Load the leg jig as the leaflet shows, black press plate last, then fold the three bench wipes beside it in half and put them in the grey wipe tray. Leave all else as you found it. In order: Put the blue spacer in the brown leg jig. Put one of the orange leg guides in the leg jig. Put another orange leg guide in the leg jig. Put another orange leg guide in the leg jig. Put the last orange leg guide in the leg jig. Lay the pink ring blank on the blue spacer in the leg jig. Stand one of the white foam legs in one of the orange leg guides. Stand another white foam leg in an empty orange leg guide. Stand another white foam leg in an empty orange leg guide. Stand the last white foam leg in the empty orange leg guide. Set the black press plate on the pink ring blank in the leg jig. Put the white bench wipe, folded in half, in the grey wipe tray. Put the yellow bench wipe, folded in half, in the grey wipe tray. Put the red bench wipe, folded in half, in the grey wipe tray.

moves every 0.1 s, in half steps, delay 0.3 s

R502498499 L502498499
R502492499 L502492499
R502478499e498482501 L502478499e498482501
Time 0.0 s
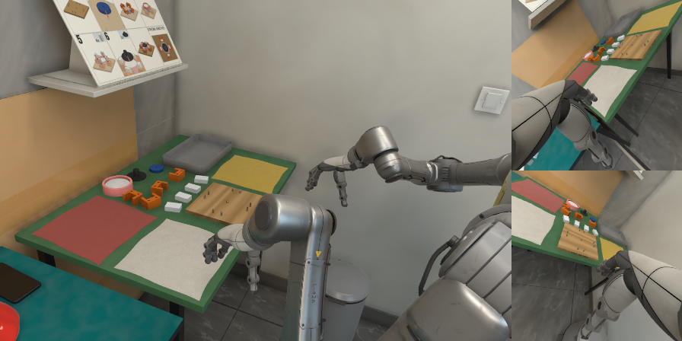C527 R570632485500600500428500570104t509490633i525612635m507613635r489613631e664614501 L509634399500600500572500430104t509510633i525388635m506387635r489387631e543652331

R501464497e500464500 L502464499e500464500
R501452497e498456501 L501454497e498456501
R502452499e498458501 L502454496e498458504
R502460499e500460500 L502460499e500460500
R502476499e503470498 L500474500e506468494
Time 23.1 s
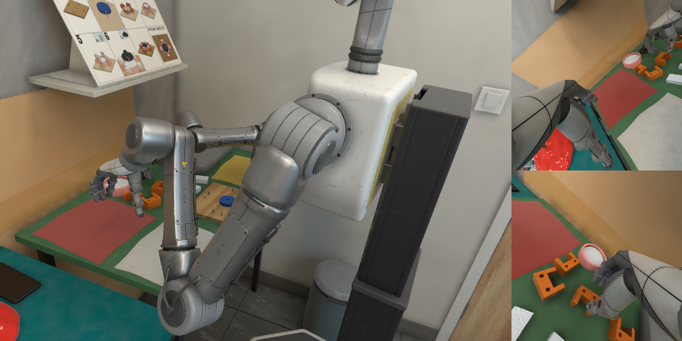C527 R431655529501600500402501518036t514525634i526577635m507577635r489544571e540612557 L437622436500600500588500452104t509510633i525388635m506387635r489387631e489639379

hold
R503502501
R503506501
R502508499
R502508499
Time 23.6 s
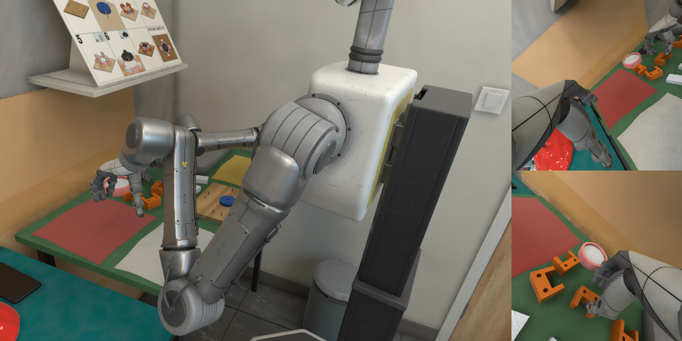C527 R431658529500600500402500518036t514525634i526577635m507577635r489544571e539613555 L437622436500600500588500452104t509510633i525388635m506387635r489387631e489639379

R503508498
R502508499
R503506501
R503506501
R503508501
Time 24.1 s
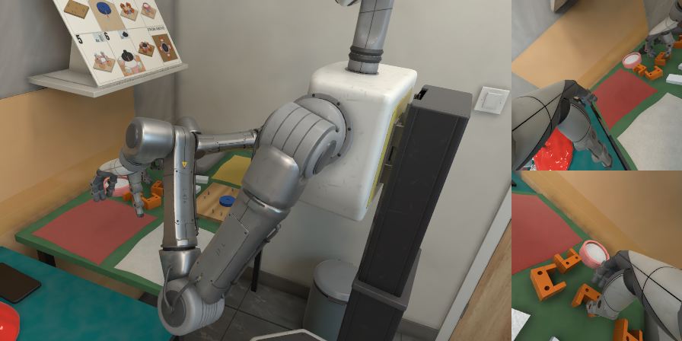C527 R431660529500600500402500518036t514525634i526577635m507577635r489544571e540614555 L437622436500600500588500452104t509510633i525388635m506387635r489387631e489639379

R502508499
R502508499
R503508501
R503508501
R502508499
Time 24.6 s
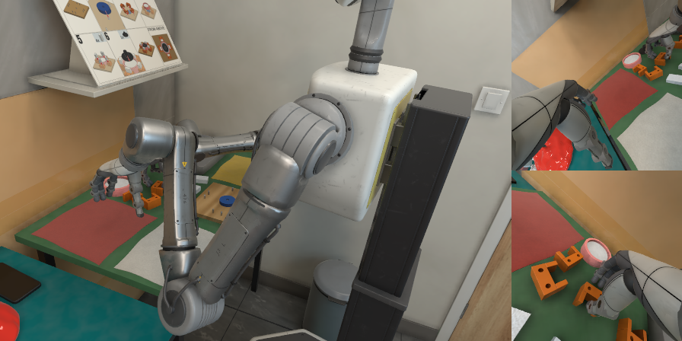C527 R431663529500600500402500518036t514525634i526577635m507577635r489544571e540615554 L437622436500600500588500452104t509510633i525388635m506387635r489387631e489639379

R502506499
hold
hold
hold
Rt501504500i500498500m500497500
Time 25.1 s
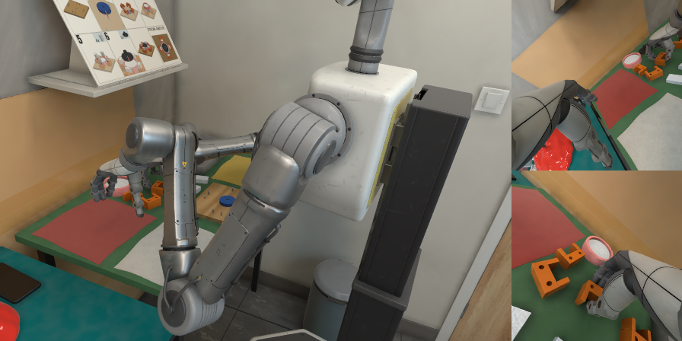C527 R431665529500600500402500518036t514525634i526577635m507577635r489544571e540616553 L437622436500600500588500452104t509510633i525388635m506387635r489387631e489639379

Rt501506500i500496500m500495500
hold
Rt501505500i500496500m500495500
Rt501504500i500496500m500495500
Ri500496500m500495500
Rt501504500i500496500m500495500
Rt500501500i500496500m500495500
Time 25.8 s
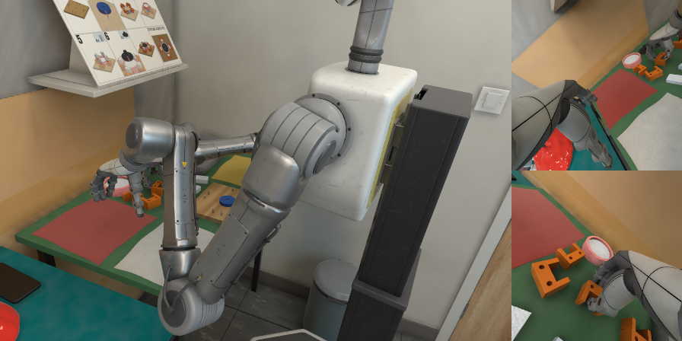C527 R431665529500600500402500518026t515530634i526573635m507572635r489544571e540616553 L437622436500600500588500452104t509510633i525388635m506387635r489387631e489639379

Rt500499500i500496500m500501500
Ri500496500m500501499
Rt501509498i499499499m500496498r500500499
Rt502517495i499496498m500491497r500500497
Rt502523492i499493497m499489496
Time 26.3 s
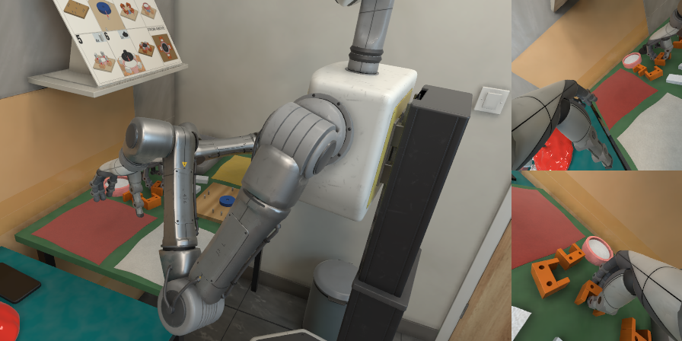C527 R431665529500600500402500518018t516533635i526567635m507567636r489544571e540616553 L437622436500600500588500452104t509510633i525388635m506387635r489387631e489639379

Rt502520493i499491497r500500497
Rt502519494r500500497
Rt502519494r500500497
Rt501519494r500500497
Rt501519494r500501497
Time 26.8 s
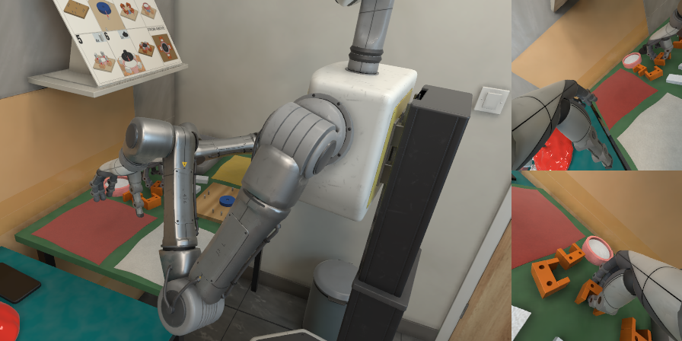C527 R431665529500600500402500518015t516536634i526567635m507566635r489544568e540616553 L437622436500600500588500452104t509510633i525388635m506387635r489387631e489639379

Rt501519494r500501497
Rt501519494r500501497
Rt501519494
R503488501t501519494r500501498
R503472501t501519494
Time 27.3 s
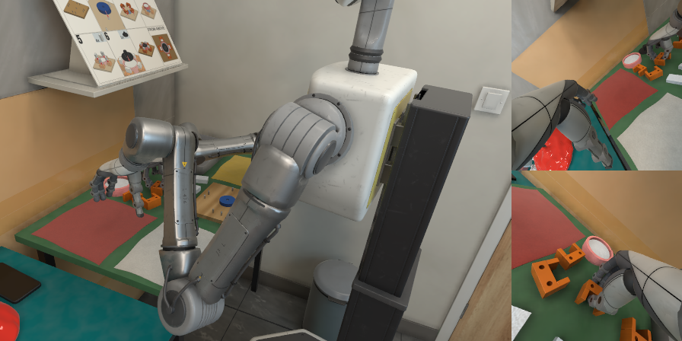C527 R431665529500600500402500518015t516535634i526567635m506566635r489544563e540616553 L437622436500600500588500452104t509510633i525388635m506387635r489387631e489639379

R507454500t501519494r499502499
R518442498t501519494
R537448495500502500500t501519494
R563466490500506500500t501519494e537504524
R581484488500508500500t501519494m500489496
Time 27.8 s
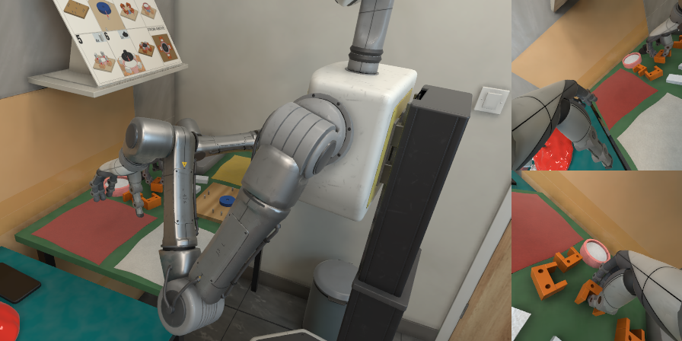C527 R431660529500600500402500518015t516535634i526567635m506566635r489546560e540614555 L437622436500600500588500452104t509510633i525388635m506387635r489387631e489639379

R587494486499506498500t501519494
R587498486499506498500t501519493
R587498486499506498500t501519493
R587498486499506498500t501519493
R585500487499506498500t501519493m499489495e559512509
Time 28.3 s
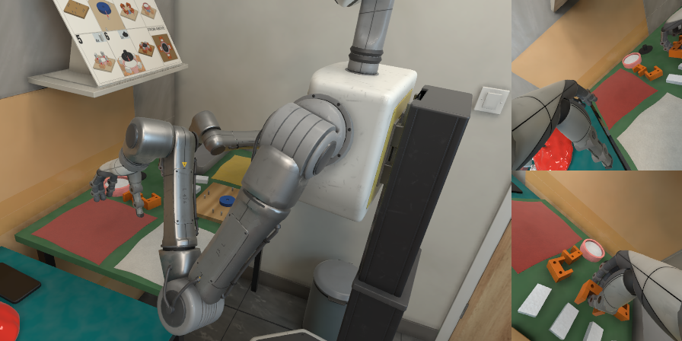C527 R448652527499600500403499522015t516535634i526567635m507566635r488547560e552617560 L437622436500600500588500452104t509510633i525388635m506387635r489387631e489640379

R578504487502506499500t501519494e555510507
R569510488502506499500t501519494
R548516493t501519494
R523524495t501519494
R507522496499500498500t501519494
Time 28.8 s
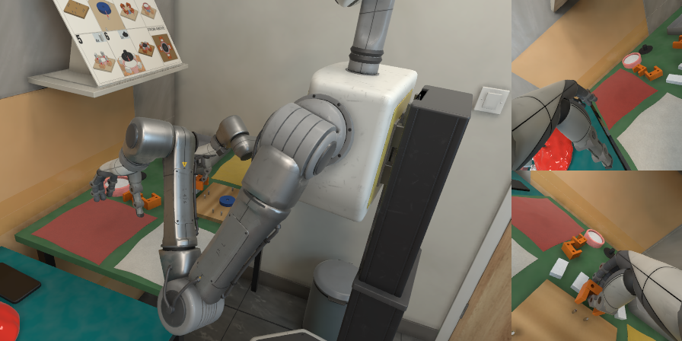C527 R470652523498600500404498528015t516535634i526567635m507566635r488547560e569621562 L437622436500600500588500452104t509510633i525388635m506387635r489387631e489640379

R502510499t500519494
Rt500519494
Rt500519493
Rt500519493
Rt500519494i499492498
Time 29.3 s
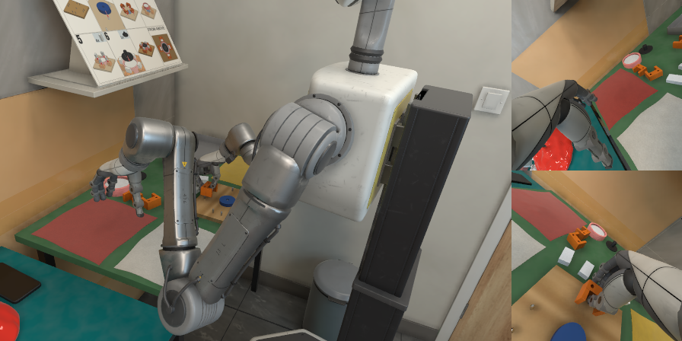C527 R476657522499600500404499530015t516535634i526566635m507566635r488547560e575624561 L437622436500600500588500452104t509510633i525388635m506387635r489387631e489640379

Rt500519494
Rt500519494
Rt500519494
Rt500519494
R502502499t500519494
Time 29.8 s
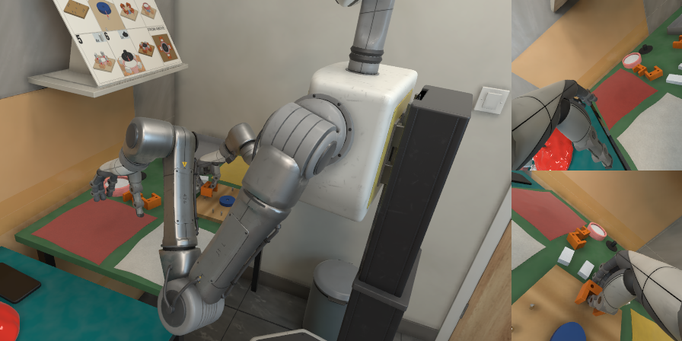C527 R476657522499600500404499530015t516535634i526566635m507566635r488547560e575624561 L437622436500600500588500452104t509510633i525388635m506387635r489387631e489640379

R502504499t500519494
R503504501500502500500t500519494
R503504501t500519494
R502504499t500519494
R502506499t500519494
R502506499t500519494
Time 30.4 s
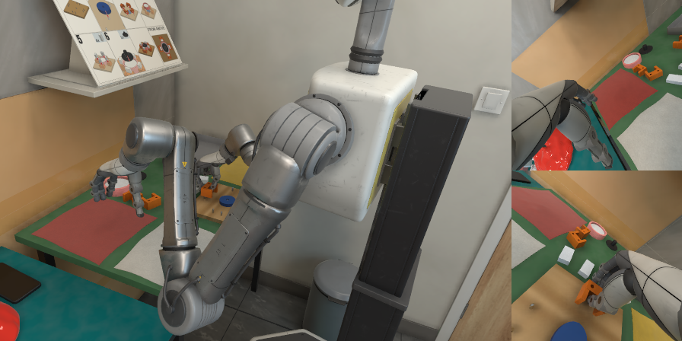C527 R476658522499600500405499530015t516535634i526566635m507566635r488547560e575624560 L437622436500600500588500452104t509510633i525388635m506387635r489387631e489640379

R502504499t500519494
R502504499t500519494
R502506499t500519494
R500506500t500519494
R500504500t500519494
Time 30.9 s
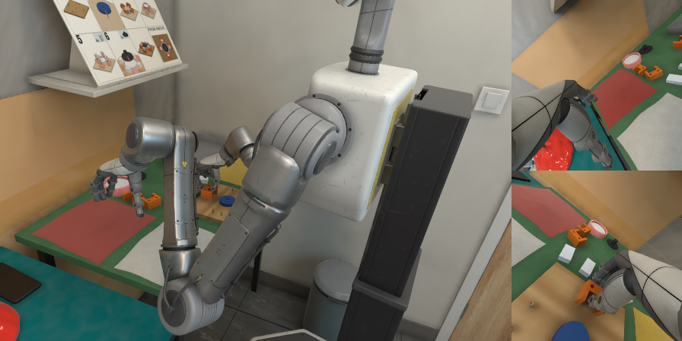C527 R476660522499600499405499530015t516535634i526566635m507566635r488547560e576625560 L437622436500600500588500452104t509510633i525388635m506387635r489387631e489640379

R502502499t500519494
R502502499t500519494
R502502499t500519494
R502502499t500519494
R502504499t500519494
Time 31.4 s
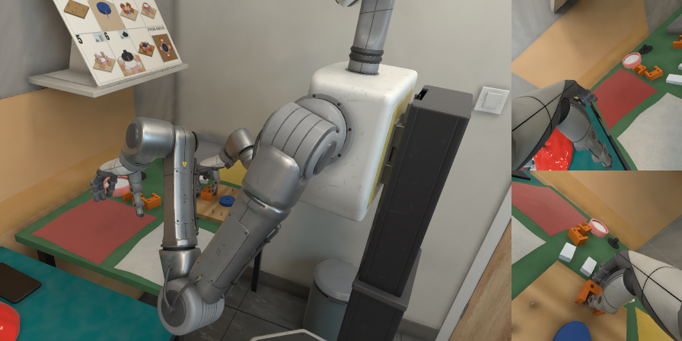C527 R476662522499600500405499530015t516535634i526566635m507566635r488547560e576625559 L437622436500600500588500452104t509510633i525388635m506387635r489387631e489640379

Rt500519493
R502498499t500519493
Rt500519493
Rt500519494
Rt500519494
Rt500519494
Rt500519494
Rt500515495i499494498m500491496
Rt500506499i500498500m500497499
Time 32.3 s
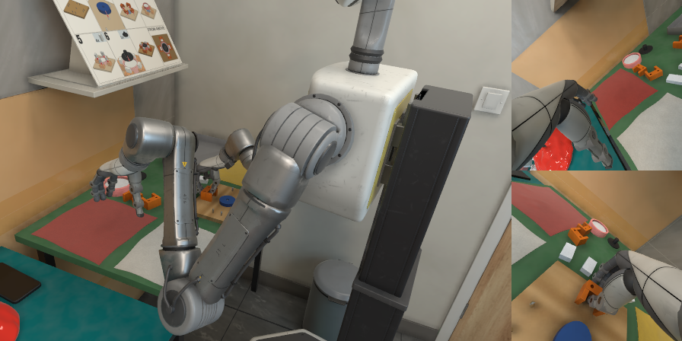C527 R476662522499600500405499530015t516535634i526566635m507565635r488547560e576626559 L437622436500600500588500452104t509510633i525388635m506387635r489387631e489640379

Rt500499500i500501500m499500500
Rm499501500
Ri500501500m500501500
Rt500500499i500501500
Rt500498500i500503500m500503500
Rt499494500i500506500m500507500r500499503
Rt499495500i500505500r500499505
Rr500499506
Rm500501500r501499506
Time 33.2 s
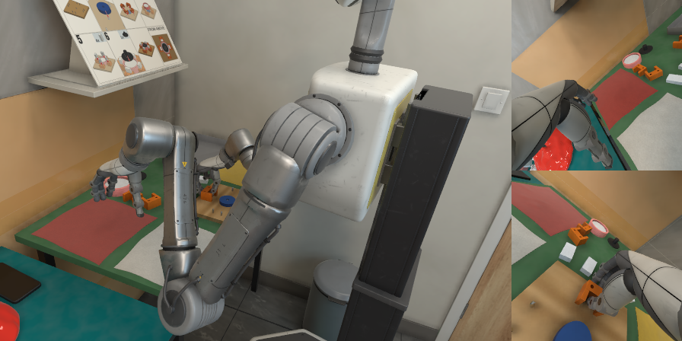C527 R476662522499600500405499530020t516532634i526568635m507568635r488547560e576625559 L437622436500600500588500452104t509510633i525388635m506387635r489387631e489640379

Rr501499505
Rr500498504
Rt500501500
Rr500499502
R502496499
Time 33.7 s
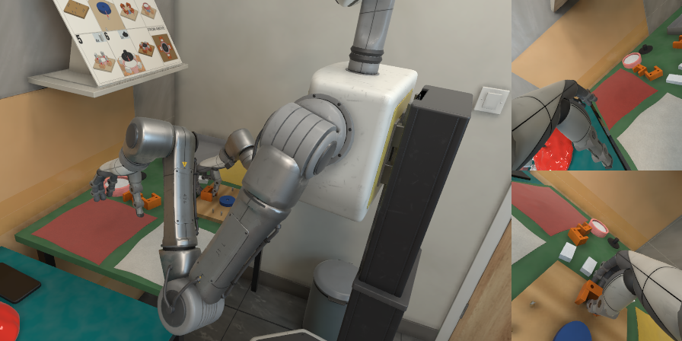C527 R476662522499600500405499530030t515527634i526573635m507574635r489545568e577625559 L437622436500600500588500452104t509510633i525388635m506387635r489387631e489640379

R502482499
R502462499t500498500i500502500m500502500
R493448497500494500500t499494500i500506500m500505500
R484444494500486500500t499491500i500509500m500508500
R473460489500478500500t498490500i500510500m500510500
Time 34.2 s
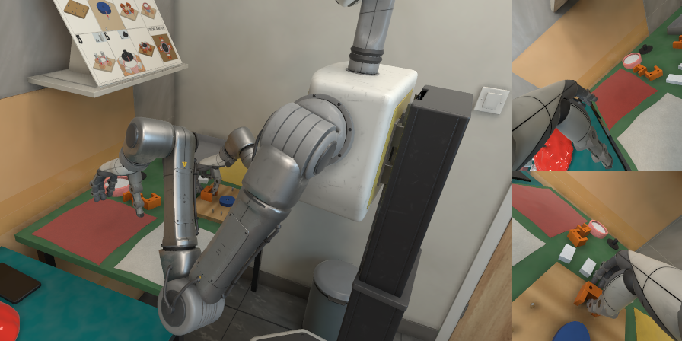C527 R476659522499600500405499530030t515528634i526573635m507574635r489543572e576625559 L437622436500600500588500452104t509510633i525388635m506387635r489387631e489640379

R464480485500470500500t498489500i500511500m500511500
R460492486500468500500t498491500i500509500m500509500
R459496484500466500500t499494500m500506500
R459500484500466500500
R460500486500468500500
